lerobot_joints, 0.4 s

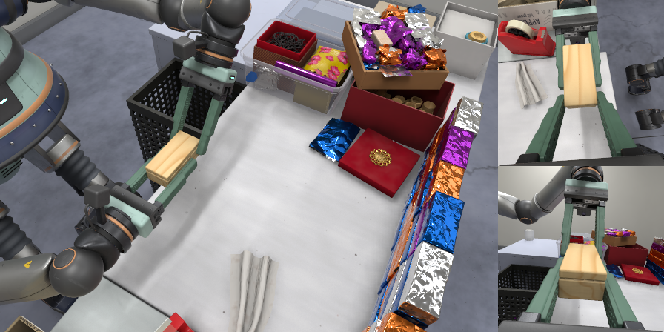R joints 44 16 -37 78 -63 59 -72, 505 59 938, 1 100 0, 100 -1 0, 44. L joints 70 31 -44 83 -87 96 -43, 506 95 950, 0 -60 -80, -100 1 0, 44. Torso joints 244. Camera 791 -244 1440, -27 55 -79, 88 48 4
{"right_j1.pos": 43.6, "right_j2.pos": 16.5, "right_j3.pos": -36.8, "right_j4.pos": 77.9, "right_j5.pos": -62.9, "right_j6.pos": 59.2, "right_j7.pos": -71.6, "right_grip.pos": 55, "left_j1.pos": 69.8, "left_j2.pos": 30.6, "left_j3.pos": -43.9, "left_j4.pos": 83.0, "left_j5.pos": -86.8, "left_j6.pos": 95.6, "left_j7.pos": -43.3, "left_grip.pos": 55, "t1.pos": 244.3}

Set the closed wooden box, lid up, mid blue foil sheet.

{"right_j1.pos": 43.6, "right_j2.pos": 16.5, "right_j3.pos": -36.7, "right_j4.pos": 77.8, "right_j5.pos": -62.9, "right_j6.pos": 59.2, "right_j7.pos": -71.6, "right_grip.pos": 81, "left_j1.pos": 69.8, "left_j2.pos": 30.6, "left_j3.pos": -44.0, "left_j4.pos": 83.0, "left_j5.pos": -86.8, "left_j6.pos": 95.6, "left_j7.pos": -43.3, "left_grip.pos": 42, "t1.pos": 244.3}
